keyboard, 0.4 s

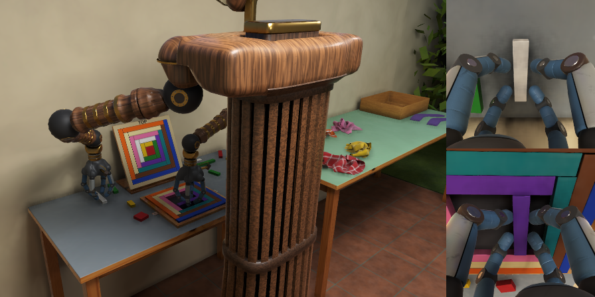R -146 887 1608, -4 100 -5, -7 -5 -100, 37, tips 0 -29 178, 28 2 179, 1 28 179, -29 -1 179. L -585 884 1657, 0 100 0, -8 0 -100, 48, tips 0 34 179, 34 0 179, 0 -34 179, -33 0 179. Base. Camera 1715, 1 36 93, 100 -1 0

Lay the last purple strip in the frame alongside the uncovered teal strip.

R> a3 r1 s2 k1 l4 z7 thumb 0 -3 0 index 3 0 0 middle 0 4 0 ring -4 0 1 L> f7
